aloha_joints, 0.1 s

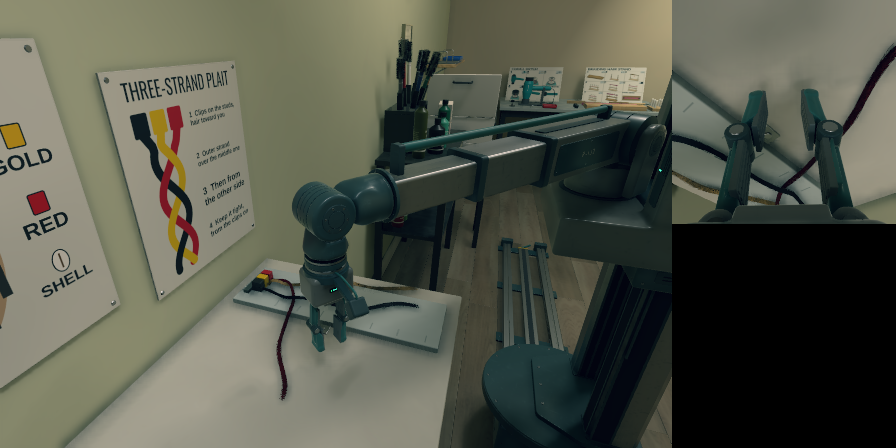R joints -53 90 154 154 0 -90 91, 514 611 828, 0 -1 -100, 62 79 -1, 28. Torso joints 567. Base. Camera 314 1060 1271, 34 -83 -43, -93 -37 -2
[-0.921, 1.569, 0.154, 0.154, -0.001, -1.576, 1.586, 0.30, 0.567, 0.000, 0.000, 0.000]

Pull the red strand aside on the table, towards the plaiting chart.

[-0.930, 1.567, 0.186, 0.186, -0.003, -1.566, 1.861, 0.29, 0.567, 0.000, 0.000, 0.000]
